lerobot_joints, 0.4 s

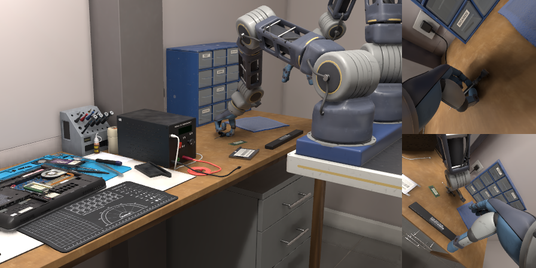R joints 50 8 15 143 95 18 -126, 531 -285 969, 0 0 -100, 100 0 0, 81, tips 13 -10 103, 18 89 104, 3 90 105, -11 90 102. L joints -20 70 26 78 -97 40 112, 766 -193 750, 0 0 -100, -100 -8 0, 2, tips 15 -28 90, 16 -46 92, 6 -38 53, -9 -36 47. Torso joints 527. Camera -233 1266 1238, 58 -77 -26, -80 -61 0
{"right_j1.pos": 50.0, "right_j2.pos": 8.3, "right_j3.pos": 15.0, "right_j4.pos": 142.6, "right_j5.pos": 95.4, "right_j6.pos": 18.5, "right_j7.pos": -126.2, "right_grip.pos": 100, "right_thumb_x.pos": 12.5, "right_thumb_y.pos": -10.3, "right_thumb_z.pos": 103.3, "right_index_x.pos": 17.8, "right_index_y.pos": 89.0, "right_index_z.pos": 104.3, "right_middle_x.pos": 3.3, "right_middle_y.pos": 89.6, "right_middle_z.pos": 105.3, "right_ring_x.pos": -10.6, "right_ring_y.pos": 89.9, "right_ring_z.pos": 102.2, "left_j1.pos": -19.8, "left_j2.pos": 69.7, "left_j3.pos": 25.9, "left_j4.pos": 78.1, "left_j5.pos": -97.4, "left_j6.pos": 40.1, "left_j7.pos": 111.5, "left_grip.pos": 2, "left_thumb_x.pos": 14.7, "left_thumb_y.pos": -27.5, "left_thumb_z.pos": 90.3, "left_index_x.pos": 15.6, "left_index_y.pos": -45.5, "left_index_z.pos": 91.7, "left_middle_x.pos": 5.6, "left_middle_y.pos": -38.2, "left_middle_z.pos": 52.8, "left_ring_x.pos": -8.6, "left_ring_y.pos": -35.6, "left_ring_z.pos": 47.1, "t1.pos": 526.7}

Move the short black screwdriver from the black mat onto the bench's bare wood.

{"right_j1.pos": 50.0, "right_j2.pos": 8.3, "right_j3.pos": 15.0, "right_j4.pos": 142.6, "right_j5.pos": 95.4, "right_j6.pos": 18.5, "right_j7.pos": -126.2, "right_grip.pos": 100, "right_thumb_x.pos": 12.5, "right_thumb_y.pos": -10.3, "right_thumb_z.pos": 103.3, "right_index_x.pos": 17.8, "right_index_y.pos": 89.0, "right_index_z.pos": 104.3, "right_middle_x.pos": 3.3, "right_middle_y.pos": 89.6, "right_middle_z.pos": 105.3, "right_ring_x.pos": -10.6, "right_ring_y.pos": 89.9, "right_ring_z.pos": 102.2, "left_j1.pos": -19.8, "left_j2.pos": 69.7, "left_j3.pos": 25.9, "left_j4.pos": 78.1, "left_j5.pos": -97.4, "left_j6.pos": 40.1, "left_j7.pos": 111.6, "left_grip.pos": 12, "left_thumb_x.pos": 14.5, "left_thumb_y.pos": -20.7, "left_thumb_z.pos": 91.4, "left_index_x.pos": 14.5, "left_index_y.pos": -51.4, "left_index_z.pos": 92.0, "left_middle_x.pos": 5.6, "left_middle_y.pos": -38.2, "left_middle_z.pos": 52.8, "left_ring_x.pos": -8.6, "left_ring_y.pos": -34.6, "left_ring_z.pos": 47.1, "t1.pos": 526.7}
